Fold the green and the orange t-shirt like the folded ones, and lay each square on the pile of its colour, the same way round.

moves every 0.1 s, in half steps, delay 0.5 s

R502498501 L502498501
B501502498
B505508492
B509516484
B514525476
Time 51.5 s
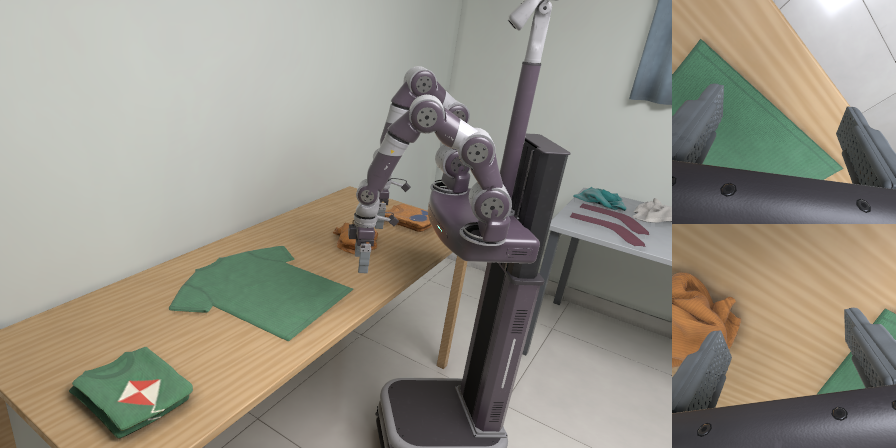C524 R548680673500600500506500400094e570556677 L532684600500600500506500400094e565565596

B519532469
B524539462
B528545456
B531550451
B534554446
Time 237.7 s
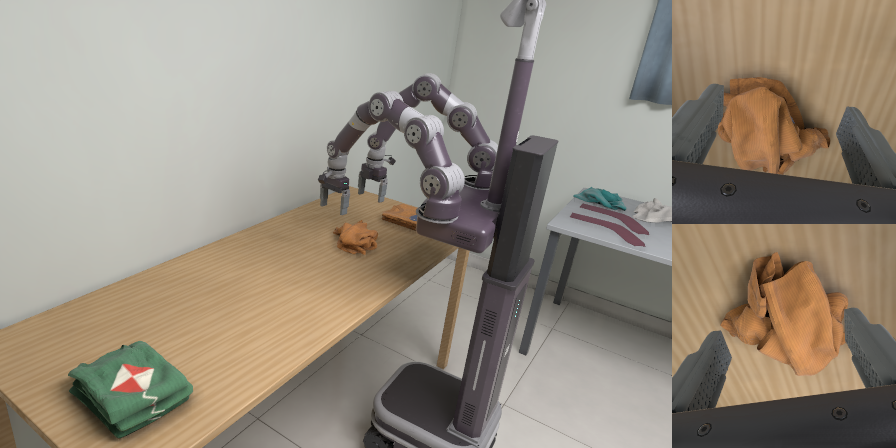C524 R546681735500600500572501431093e584567720 L509681698500600500428500570094e544575662

R512534523500492500495
R513538525500492500500
R514540528502492501495
R515538526502492501500
R513536525500492500495
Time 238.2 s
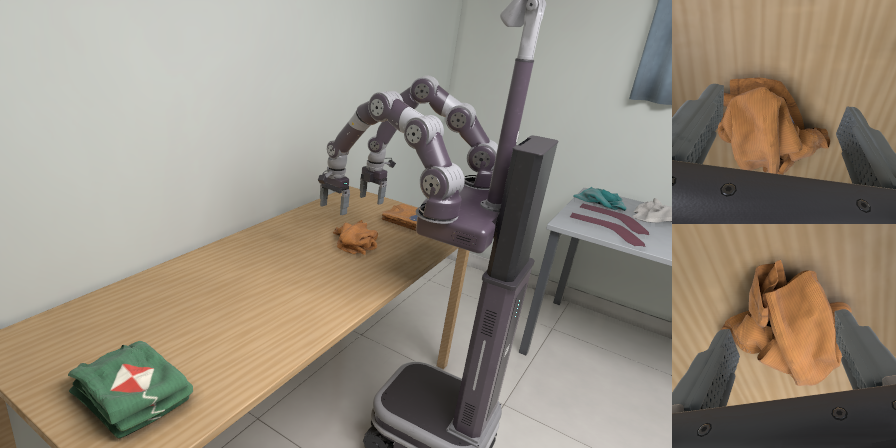C524 R547686738500600500574500433080e583569722 L509681698500600500428500570094e544575662

R510532522500494500500
R510528517500494500495
R508518512
R508512508502498501500
hold
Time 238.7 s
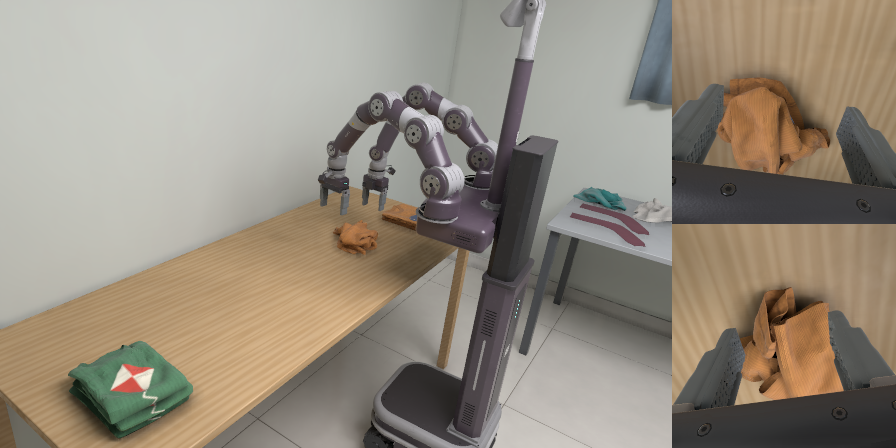C524 R550696745500600500579500438065e580576728 L509681698500600500428500570094e544575662

R502500501
hold
hold
R495498496500500500495 L507506494500498500492
R489500491500500500489 L513516490500496500483
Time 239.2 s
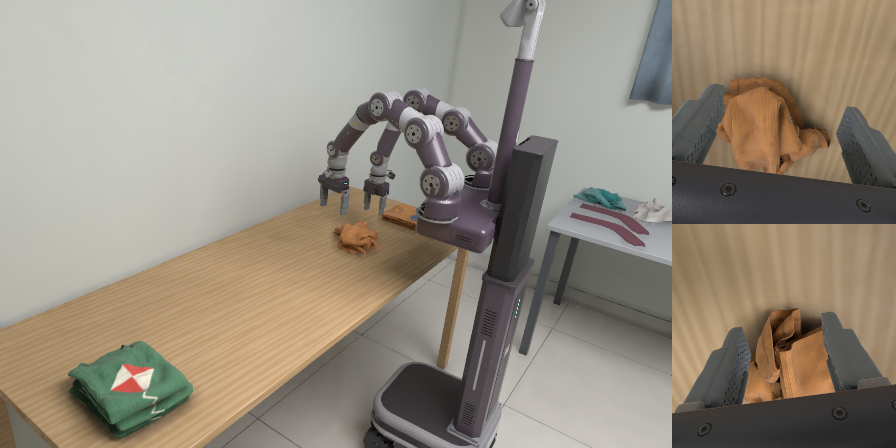C524 R552702749500600500581500441060e579582733 L509681698500600500428500570094e544575662

R480500485 L522530485500496500500
R473502482500500500494 L530542482500494500492
R468502479 L536550478500492500500
R466502478500500500495 L536554478500490500491
R466502478 L532554481500492500500
R469500482499500502494 L527552483500494500495
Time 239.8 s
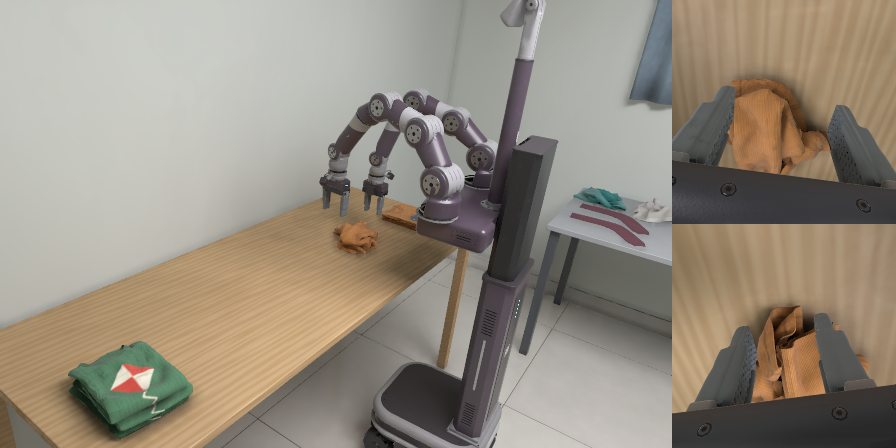C524 R551702748500600500581500442049e579582732 L510683697500600500427500569077e544575662

R476500485 L522548490500494500500
R485500489 L518548495500494500495
L516550498500496500500
L517550501502496501495
L514546502502496501500
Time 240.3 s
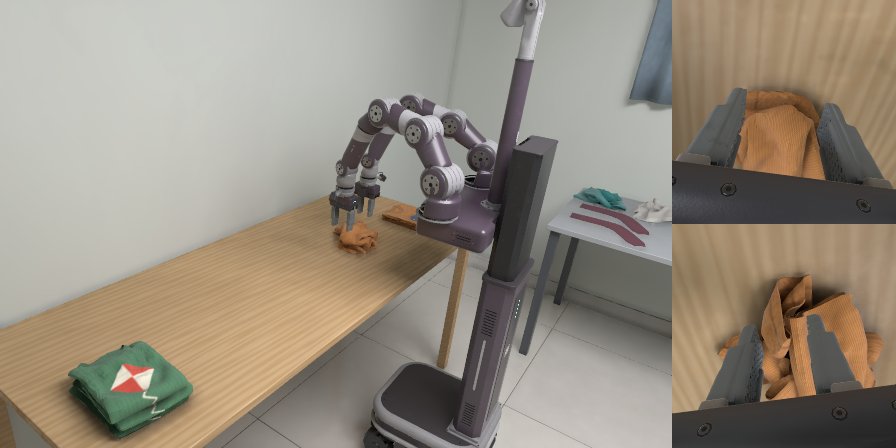C524 R542703743501600500581500442032e575585728 L519697692500600500423500563055e544580665

L513540501500496500495
L511530500
L507520503502498501500
R501498498
hold
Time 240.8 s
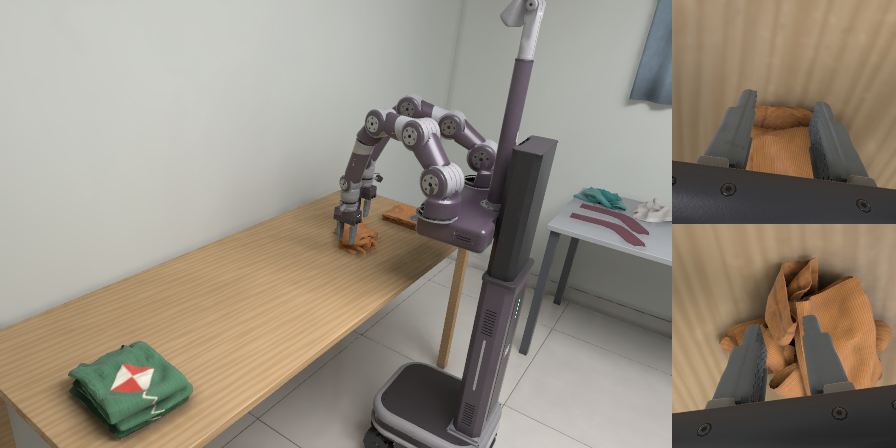C524 R539703741500600500581500442032e573586726 L523711691500600500420500560045e543589669

hold
hold
R497504497 L505502502
R493510495500500500503 L509504508
R492514494 L512508516
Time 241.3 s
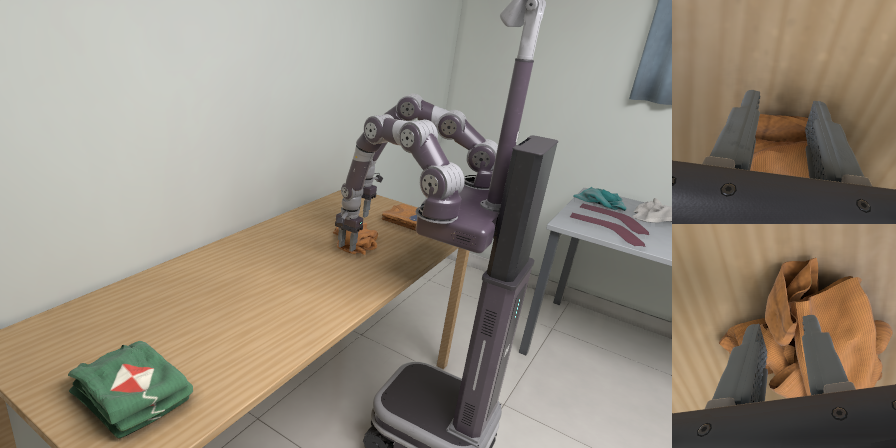C524 R539703741500600500581500442032e573586726 L525717692500600500419500558040e542595671

R492516494 L515510520500500500503
R495518496 L516514518
R499520497 L515514515
R501520498 L510514511
R501520498 L507512505
R501518498 L504514502
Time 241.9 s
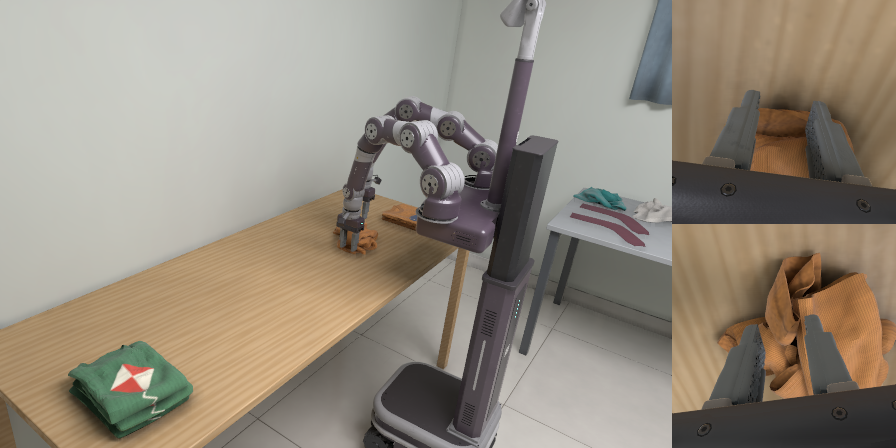C524 R537706740500600500581500441035e572589726 L526719694500600500419500558041e543596672

R501516498 L502512501500500500497
R503512499 L502510501
R503508499 L502508501
L502506501
R501500498500500500493 L503504499500500500496
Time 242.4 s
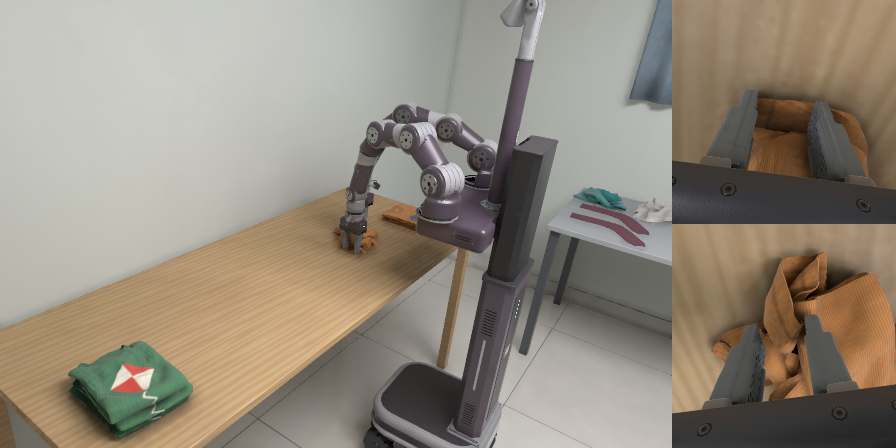C524 R536712740500600500581500442035e570593726 L529723697500600500419500558043e545600676

R501498498
R503498497500500500495 L501506498500500500494
R506498496
R509498495500500500494 L502504496500500500493
R507498494
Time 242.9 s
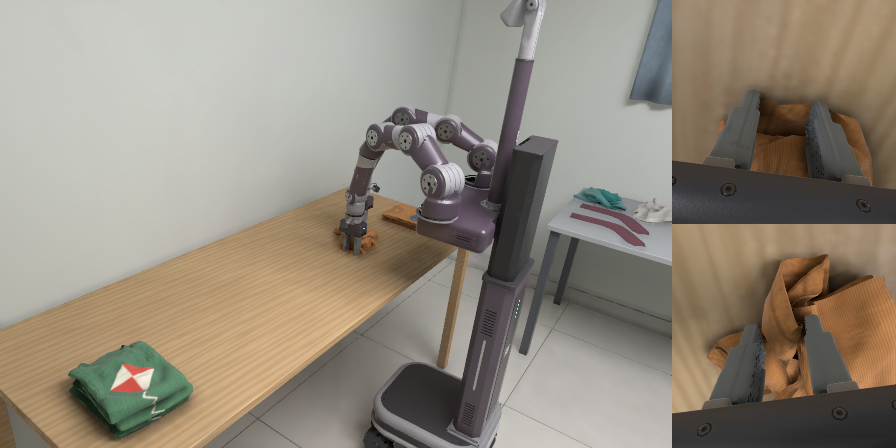C524 R537714740500600500581500442035e569596726 L529725698500600500419500558036e545603676

R506498496500500500494 L503506497500500500494
R506498496
R507498494502500501497 L502506496498500499494
R507500494
R506500496
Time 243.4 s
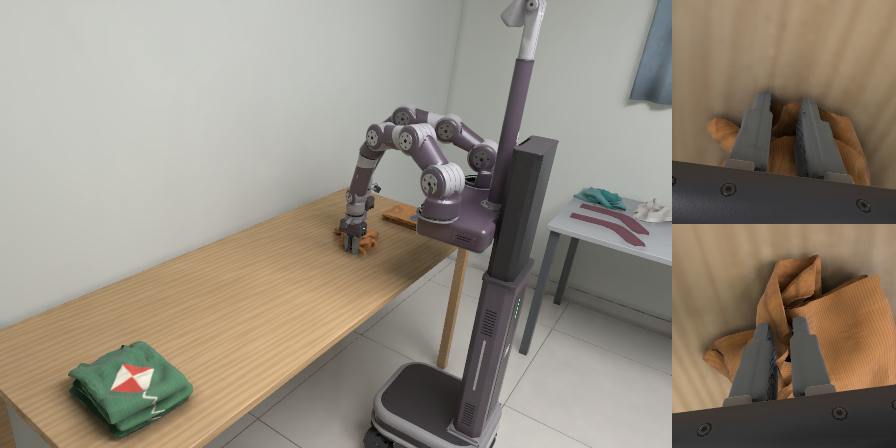C524 R538714739500600500581500441016e569596726 L529725698500600500419500558024e545603676

R503498497
hold
hold
R500498500500500500495 L502506496500500500495
hold
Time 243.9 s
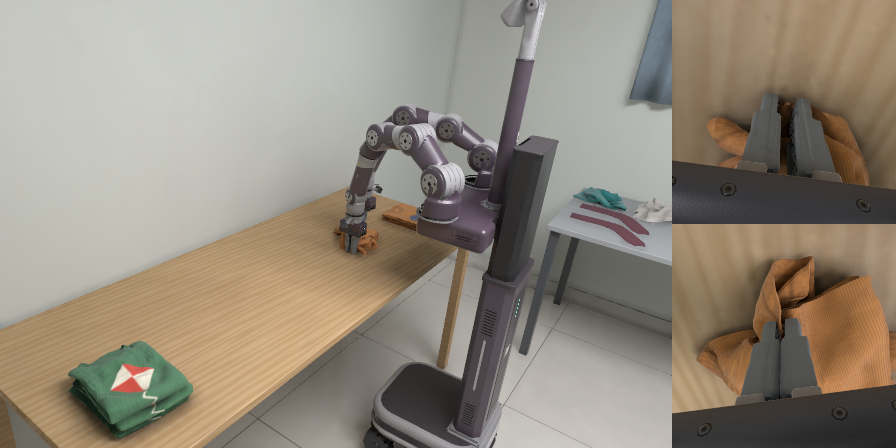C524 R539714738500600500581500441005e570595726 L529725698500600500419500558013e545603676

hold
hold
hold
hold
hold
hold
